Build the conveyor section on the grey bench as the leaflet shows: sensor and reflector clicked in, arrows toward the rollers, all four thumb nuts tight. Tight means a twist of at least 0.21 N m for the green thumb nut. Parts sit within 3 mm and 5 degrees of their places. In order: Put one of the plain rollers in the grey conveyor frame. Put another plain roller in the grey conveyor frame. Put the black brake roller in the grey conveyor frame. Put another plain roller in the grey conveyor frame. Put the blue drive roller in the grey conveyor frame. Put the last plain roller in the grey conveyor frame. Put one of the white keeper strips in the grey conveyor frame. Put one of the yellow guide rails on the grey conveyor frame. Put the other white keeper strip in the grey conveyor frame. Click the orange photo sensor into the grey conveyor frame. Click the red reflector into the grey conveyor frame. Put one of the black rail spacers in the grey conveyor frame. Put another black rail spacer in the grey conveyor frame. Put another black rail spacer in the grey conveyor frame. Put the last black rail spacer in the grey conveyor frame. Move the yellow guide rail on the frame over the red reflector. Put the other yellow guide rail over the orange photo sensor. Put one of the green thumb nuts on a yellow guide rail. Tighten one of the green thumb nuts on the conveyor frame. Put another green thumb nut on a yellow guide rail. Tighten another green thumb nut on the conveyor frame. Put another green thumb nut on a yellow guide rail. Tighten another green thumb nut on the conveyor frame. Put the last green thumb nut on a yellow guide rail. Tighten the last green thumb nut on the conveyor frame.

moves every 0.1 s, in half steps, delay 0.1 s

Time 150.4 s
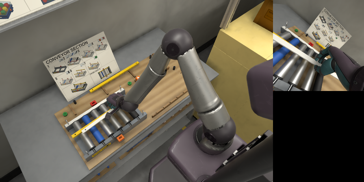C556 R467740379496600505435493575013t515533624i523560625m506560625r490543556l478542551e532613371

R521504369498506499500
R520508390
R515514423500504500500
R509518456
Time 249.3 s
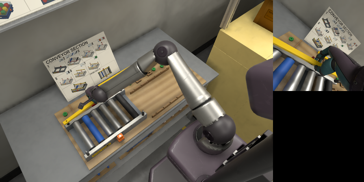C556 R436746398500600505437497578013t514532624i524559625m507561625r490542556l478542551e528646393

R503502499499500502500
R505504498
R506506496498500504500
hold
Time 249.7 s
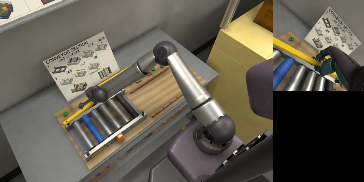C556 R436747398500600504437496578013t514532624i524559625m507561625r490542556l478542551e528646393

R505502498498500504500
Rt503521492i498490496
R504500500
hold
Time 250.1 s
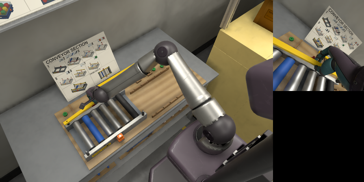C556 R437747398498600504437496578013t514532624i524559625m507561625r490542556l478542551e529647393

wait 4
R503490499
R503484499
R502478501
R503476499t504521492
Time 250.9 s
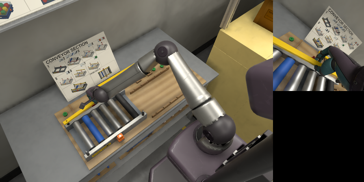C556 R437747398498600503437496578013t514533624i524560625m507561625r490542556l478542551e529646393

R503476499
R503478499
hold
R504488502
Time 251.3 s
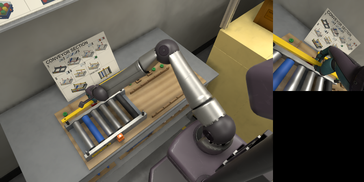C556 R436743398498600503437496578013t515533624i524560625m507561625r490542556l478542551e530644393

hold
hold
R503498499
hold
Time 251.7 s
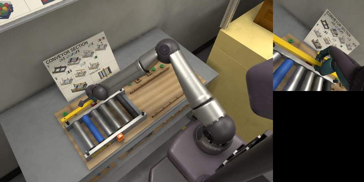C556 R436742398498600503437496578013t515533624i524560625m507561625r490542556l478542551e530644393

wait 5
R503504497501502498500
R504510495502506496500
R504514495
R503514497
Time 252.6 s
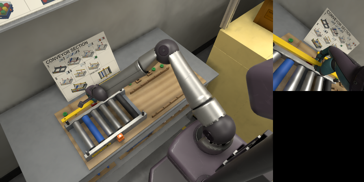C556 R437744397499600504439497579013t515533624i524560625m507561625r490542556l478542551e529644393

R502510501
R500508504
R498504505
R497504507e498516505
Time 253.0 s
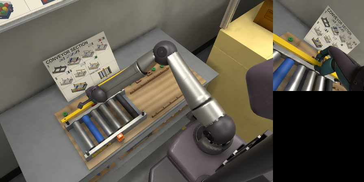C556 R436746398500600504439497579013t515533624i524560625m507561625r490542556l478542551e528645392

R498504504
R504504500499500502500
R506504496
R508504497498500504500
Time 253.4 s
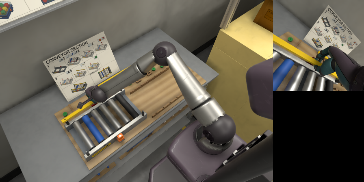C556 R436747398500600504439497579013t515533624i524560625m507561625r490542556l478542551e528647393

R506504496
hold
R503502499497500501500
hold
